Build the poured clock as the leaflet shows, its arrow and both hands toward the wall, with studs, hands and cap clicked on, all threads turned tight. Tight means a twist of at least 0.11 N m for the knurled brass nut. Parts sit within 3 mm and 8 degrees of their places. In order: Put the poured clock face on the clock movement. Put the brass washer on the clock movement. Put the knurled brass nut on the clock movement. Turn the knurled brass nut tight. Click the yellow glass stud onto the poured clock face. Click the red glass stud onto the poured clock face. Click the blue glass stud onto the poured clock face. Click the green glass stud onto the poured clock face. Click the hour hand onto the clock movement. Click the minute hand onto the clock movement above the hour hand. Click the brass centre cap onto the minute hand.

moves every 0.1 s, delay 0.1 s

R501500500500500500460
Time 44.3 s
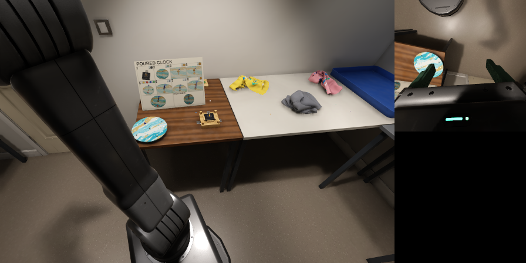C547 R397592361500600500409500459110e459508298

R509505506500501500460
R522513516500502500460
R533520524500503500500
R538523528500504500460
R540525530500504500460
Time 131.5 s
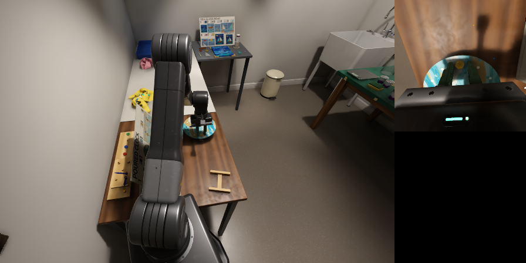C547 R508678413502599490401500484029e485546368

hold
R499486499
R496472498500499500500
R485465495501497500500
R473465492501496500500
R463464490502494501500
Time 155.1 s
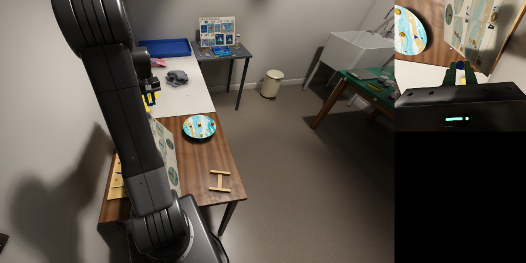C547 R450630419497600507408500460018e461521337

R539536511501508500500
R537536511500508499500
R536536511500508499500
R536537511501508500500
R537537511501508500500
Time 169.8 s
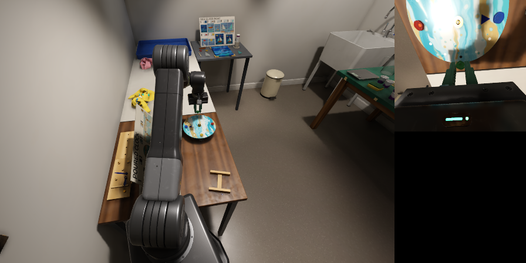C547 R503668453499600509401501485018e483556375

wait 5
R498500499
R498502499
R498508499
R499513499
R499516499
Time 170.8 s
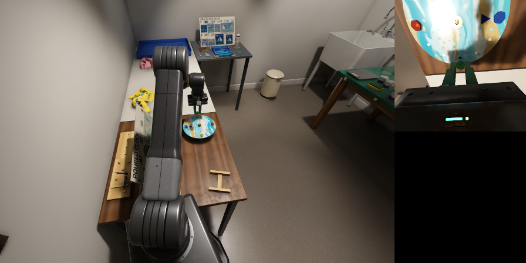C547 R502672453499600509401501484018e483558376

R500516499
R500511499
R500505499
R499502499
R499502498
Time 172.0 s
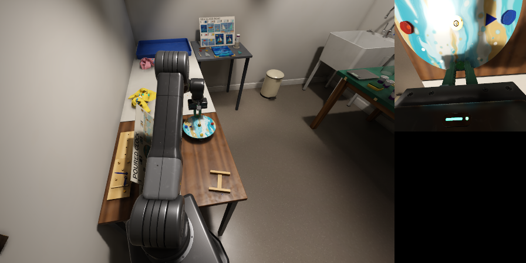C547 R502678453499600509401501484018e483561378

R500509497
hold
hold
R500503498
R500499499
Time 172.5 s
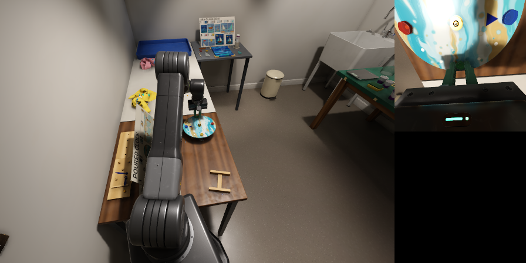C547 R502678453499600509401501485018e483561379

hold
R500499499
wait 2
R499497499500500500508
R499496499
R499496499
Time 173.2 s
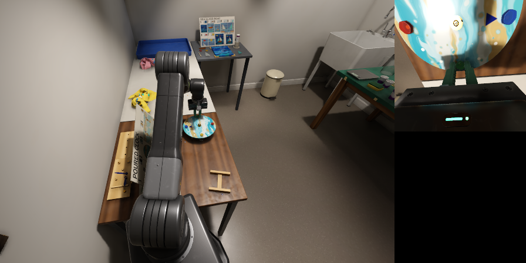C547 R502678453499600509401500485018e483561378

hold
hold
R500498499
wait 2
R500500499
R500501499500500500510
R499501499
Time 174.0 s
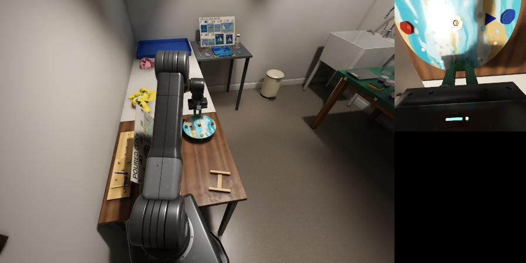C547 R502678453499600509401500485019e483561378

hold
hold
hold
hold
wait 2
R499487498
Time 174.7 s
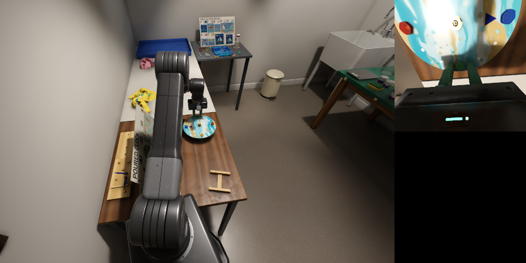C547 R502678453499600508401500485029e483561378

R497473496500500500494
R488466488
R479466480
R471467473499500500500
R467469469
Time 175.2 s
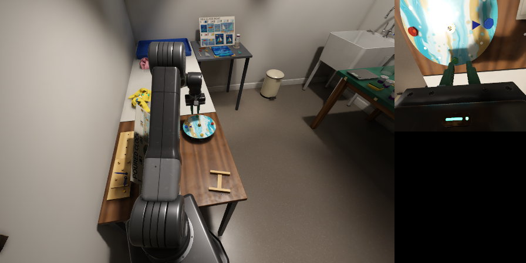C547 R496664447499600509401500485023e478547369

R466470467498500500500
R465470467
R465470467
R465470467499500500500
R466470467498500500500
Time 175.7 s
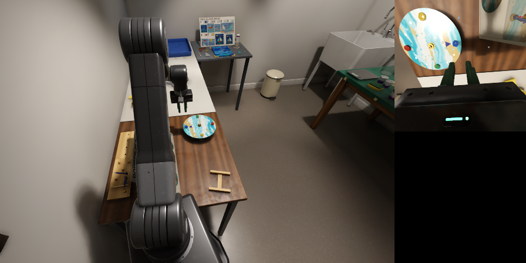C547 R478648431499600507401500485023e469531352

R466470468
R466470468498500500500
R465470467
R465471467498500500500
R465471467
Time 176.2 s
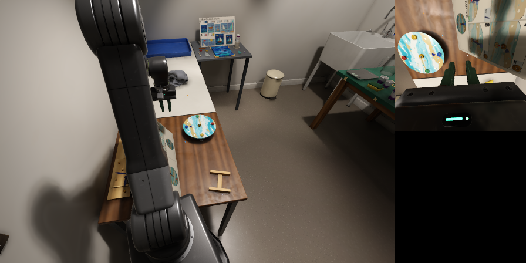C547 R459633414500600505401500485023e463519334

R464473467
R463476466498500500500
R462481465
R461485465
R459492465499501500500
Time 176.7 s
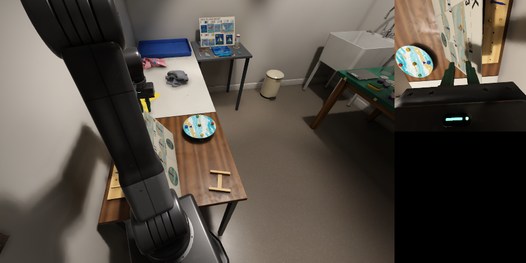C547 R440620396500600502401501485023e460513317

R459501465498501500500
R463515465
R470526465
R478535466
R484541468
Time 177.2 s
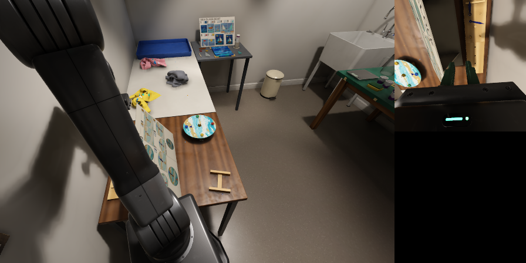C547 R421627378501600501401501486023e454512312

R490545471499500501500
R494547473
R497547474
R498548474
R498548475
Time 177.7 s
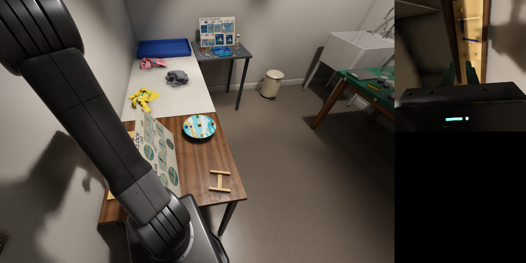C547 R416652363500600500401500486023e441518318

R498548476
R498549479
R498549483
R498541490
R499530496
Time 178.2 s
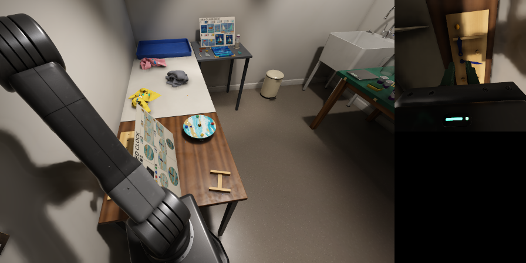C547 R415678352501600500401501486023e421533327

R501516499
hold
hold
hold
hold
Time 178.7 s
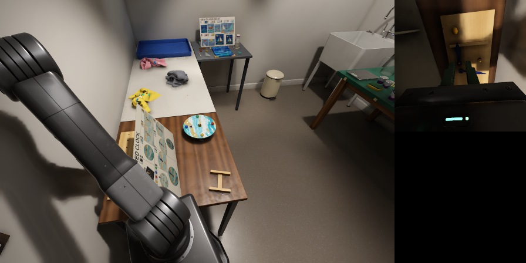C547 R414684352500600500401500486023e418536329

hold
R501500500
R502500500
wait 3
R502503499
R502507499
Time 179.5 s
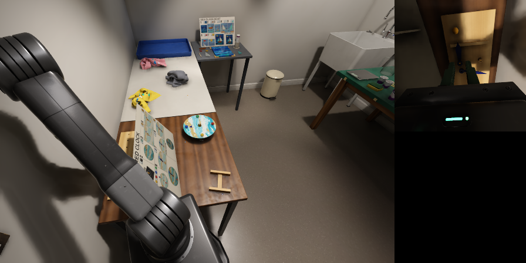C547 R415685352500600500401500486023e418536329

R502507499
R501504500
R501501500
hold
R501499499500500500478
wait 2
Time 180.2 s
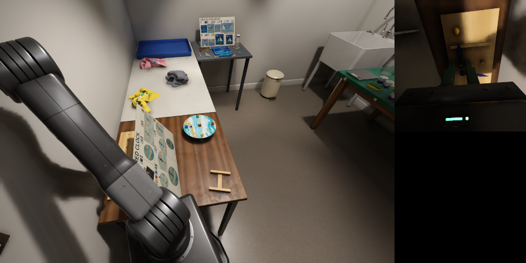C547 R415687352500600500401500486023e416538331

hold
hold
hold
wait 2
R501486500
R501472501500501500500
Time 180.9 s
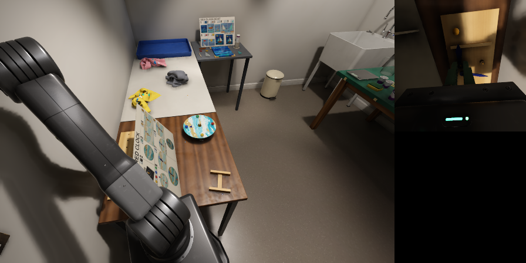C547 R415685352500600500401500486011e418537329

R502459504500506500500
R503453509500510500500
R503449514500513500500
R503448517500514500500
R503448519500514499500
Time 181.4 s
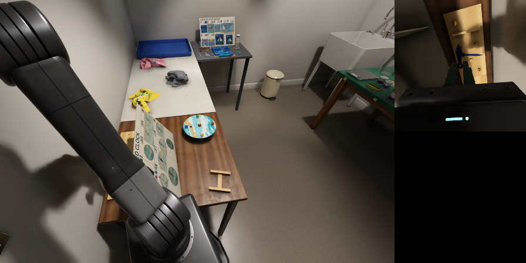C547 R416660358500600500400500504011e437520319

R504449520500513499500
R505450521500513500500
R508451522500514500500
R512452523500515500500
R517455524500515500500
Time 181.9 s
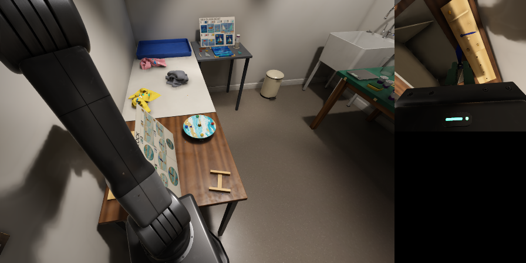C547 R419634369500600500404500529011e453512311

R525461526500515500500
R532468528500515499500
R539479529500515499500
R543490529500514499500
R545502529501514500500
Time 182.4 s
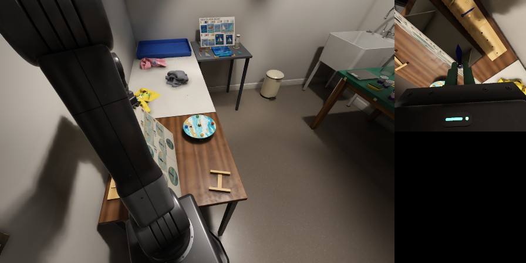C547 R437619384500600499416500554011e462510311

R544511530501515500500
R543518529500515499500
R541524528500514499500
R539528527501513499500
R537529527501513500500
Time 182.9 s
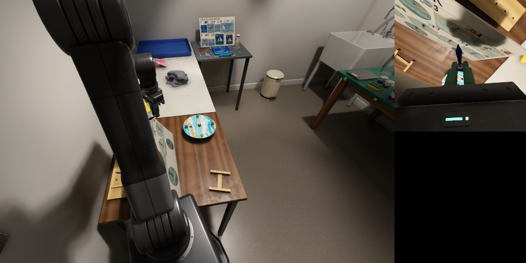C547 R459629400500600499433501574011e465515326

R537530526501513500500
R537532526501514499500
R536531526501514499500
R536531525500513500500
R537531525500513500500
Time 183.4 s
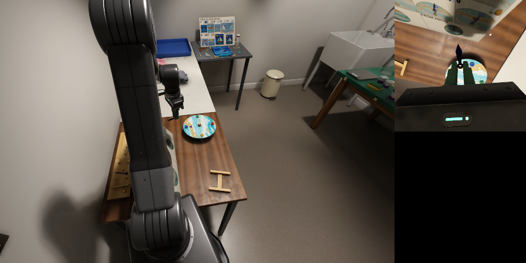C547 R479646414500600499454501589011e471525345

R537531525501513500500
R536530526501513499500
R536530526501513499500
R535530525501513500500
R532528522501512500500
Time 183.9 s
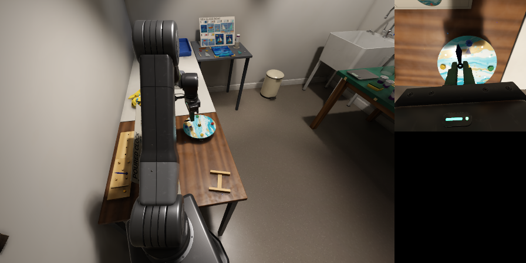C547 R498662428500600500477500597011e480540363

R523525516500509500500
R513521509500505499500
R505512503501502499500
hold
R500498499
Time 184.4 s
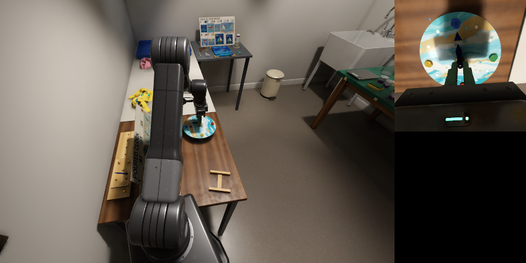C547 R505672433500600500486500599011e484548370

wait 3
R499499498
hold
hold
R499499499
hold
hold
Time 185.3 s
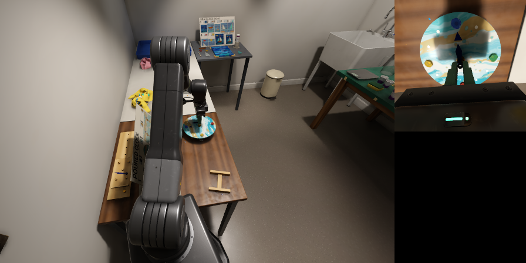C547 R505671433500600500486500599011e484548370

R500500499
R500502499
R500506499
R500509499
R500507499
R499504498
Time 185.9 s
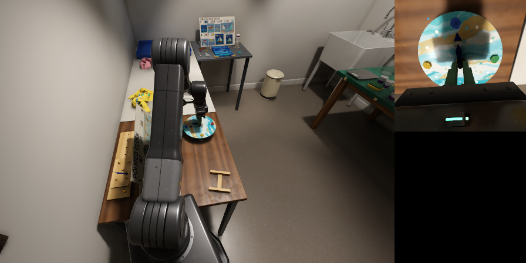C547 R505675433500600500486500599011e484550371

R499502498
hold
R500501499
hold
hold
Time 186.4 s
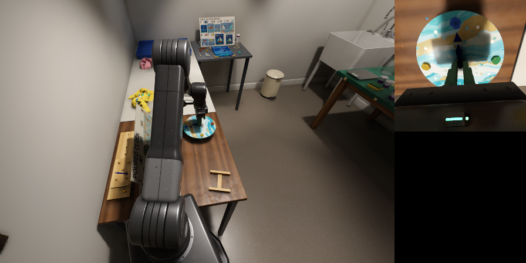C547 R505676433500600500486500599011e484551371

R499499499
hold
R499500499
R500502499
R500504499
R500506499
R500507499
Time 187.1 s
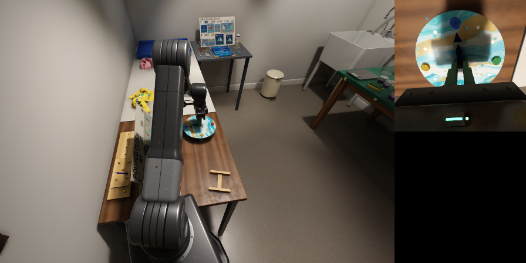C547 R505676433500600500486500599011e484551372

R500506498
R499502498
R499499498
R499497498
R500496498
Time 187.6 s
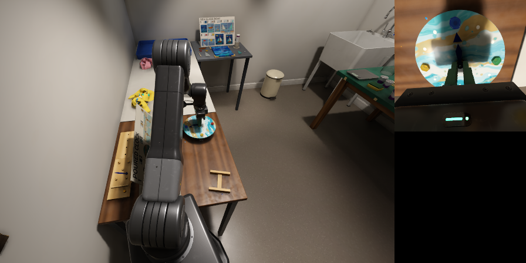C547 R505676433500600500486500599011e484551372

R500496499
hold
hold
hold
R499499499
R500501499500500500510
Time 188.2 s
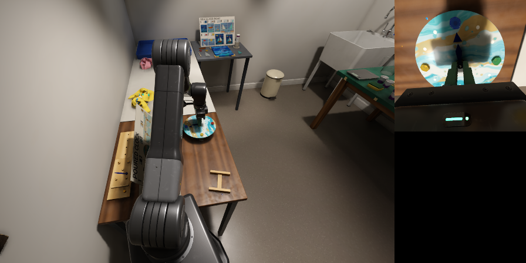C547 R505676433500600500486500599011e484551371

R500501499500500500509
hold
hold
hold
hold
hold
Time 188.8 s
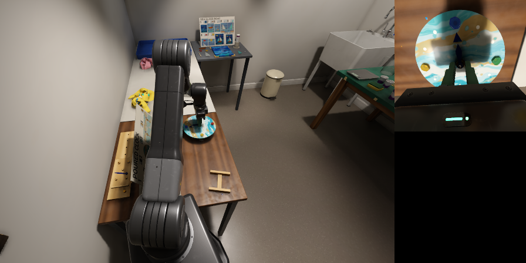C547 R505676433500600500486500599020e484551372

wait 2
R497485497
R493472494500501500497
R482466486
R470468478500501500500
R462467473500501500500
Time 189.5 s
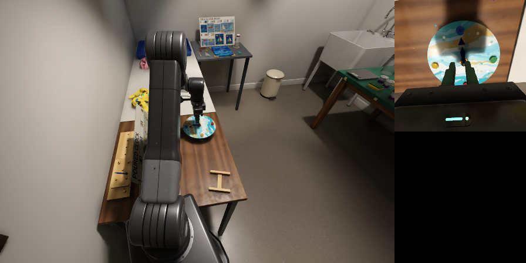C547 R498664428500600500487500599020e480541363

R461468471
R461468471500501500500
R461468472500502500500
R461468472
R461468471499501501500
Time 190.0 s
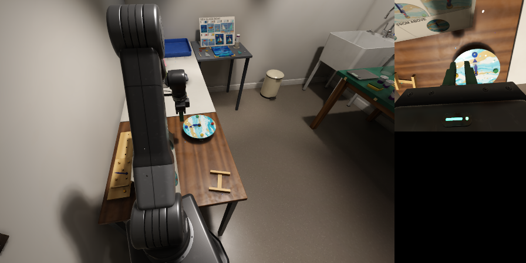C547 R477647414501600501489499599017e470525345

R461468471499501501500
R460468472499502500500
R460469471
R460469471500501500500
R460471471500501501500
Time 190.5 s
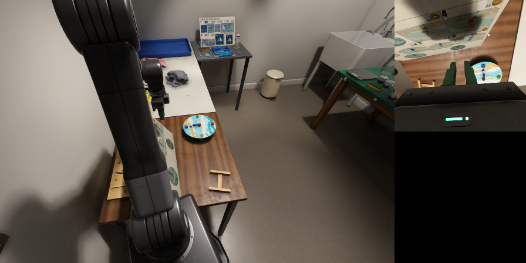C547 R456630399501600500492500600017e464515326

R459473471500502501500
R457477470
R455483470499501500500
R455496469499501500500
R457510469500502501500
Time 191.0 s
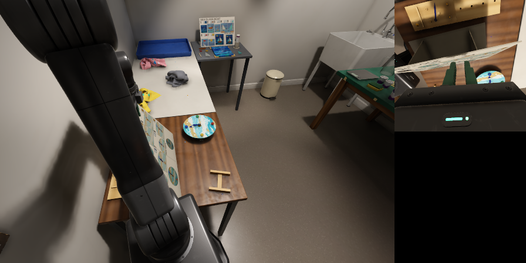C547 R433621383501600500494500600017e460511311

R465527470
R475539472
R483547475
R488550477
R492552478
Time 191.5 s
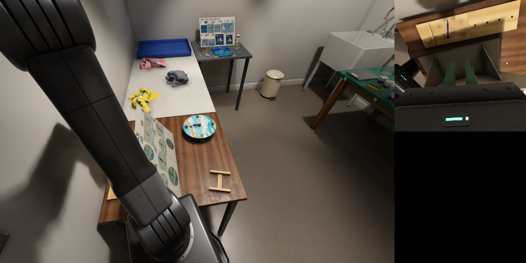C547 R420641369501600500495500600017e450514314

R494553478
R494553480
R492553482
R490553486
R490552490
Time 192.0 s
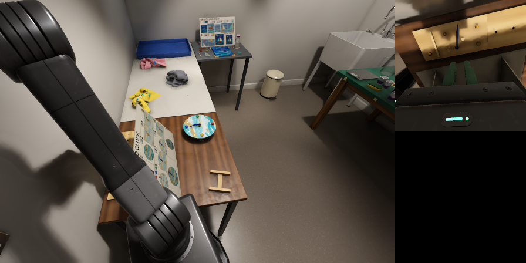C547 R415670360500600500495500600017e430526326

R493544494
R497532498
R500517499
hold
R501499499500500500500
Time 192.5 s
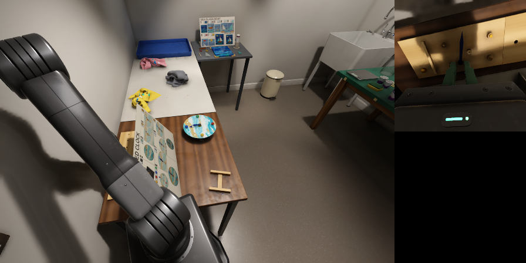C547 R414685358500600500495500600017e419537332

hold
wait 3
R501500500
R502500500
hold
hold
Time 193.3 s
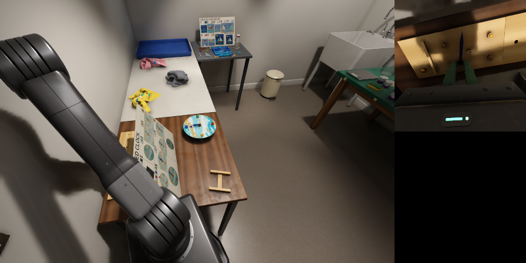C547 R414685358501600500495500600017e419537333

R501499500
hold
R501501500
R500505499
R500508499
R500508500
R501506500
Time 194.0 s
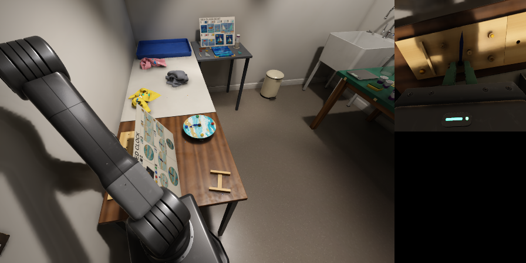C547 R414687358501600500495500600017e417540334

R501504499
hold
hold
R501499500500501500483
hold
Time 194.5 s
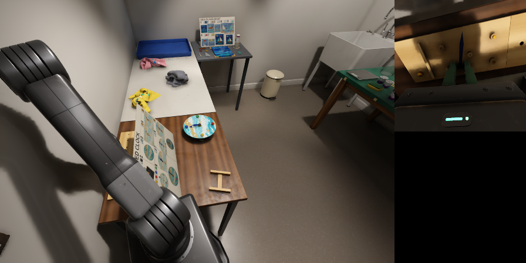C547 R414689358501600500496500600017e417541335

hold
hold
hold
hold
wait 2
R501487499
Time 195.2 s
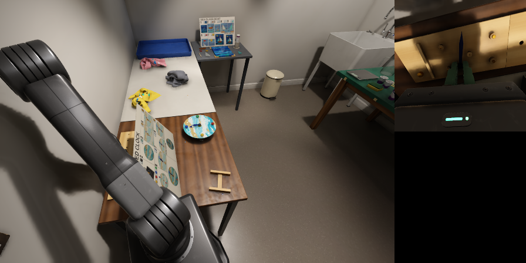C547 R414689358501600500496500600011e417541335

R503472500
R507459502
R511453506
R512449511
R510448514
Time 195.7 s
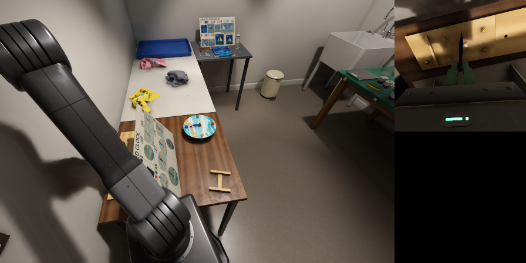C547 R416671360500600500496500600011e432525326

R507448516
R505449518
R507450519
R508450519
R512450520500499500500
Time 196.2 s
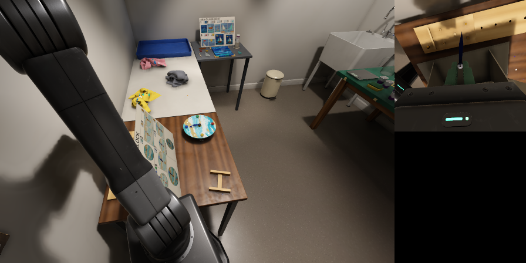C547 R420643370500600500496500600011e450514315

R515452522
R521456523
R527462524
R535471526500499500500
R541482528500498500500
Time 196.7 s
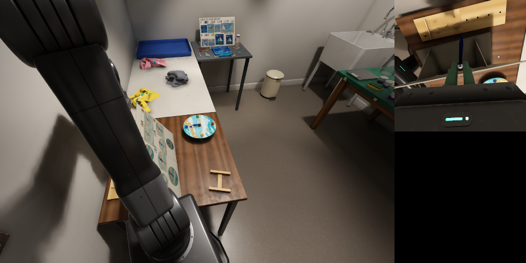C547 R431620382500600500495500600011e461510311

R544496529500497499500
R544508529500497499500
R542518528500497499500
R541524527501497500500
R539528525501496500500
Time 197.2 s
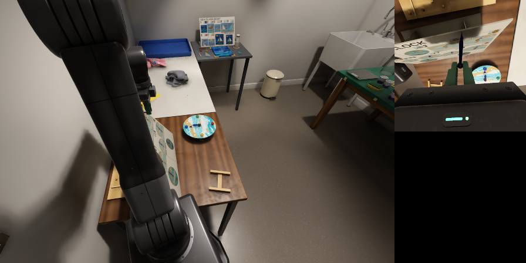C547 R453622397500600499490501599011e465514323

R538531524501496499500
R536532524501497499500
R536533525500497500500
R536532525500496500500
R536532524501496499500
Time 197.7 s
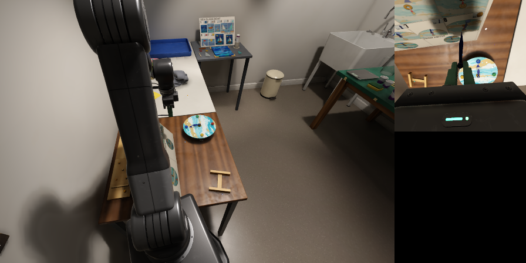C547 R473639411500600499483501599011e470523342

R536532523501497499500
R536532523501497500500
R536532524501496500500
R536531524501496500500
R535531523500497500500
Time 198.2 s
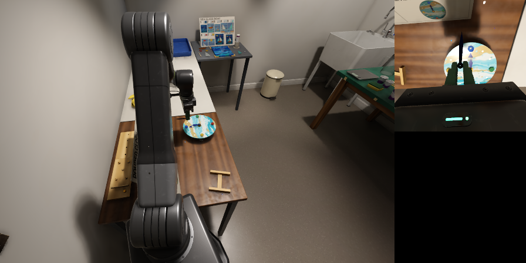C547 R493657424500600500476500597011e478537360

R532530522500497499500
R523526516
R513521508501499500500
R505512502501499500500
hold
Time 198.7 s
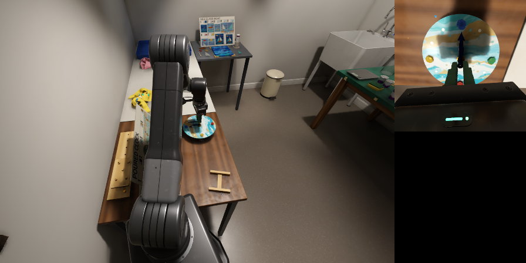C547 R505671433500600500473500596011e484548369

R500499499
hold
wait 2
R498498499
hold
hold
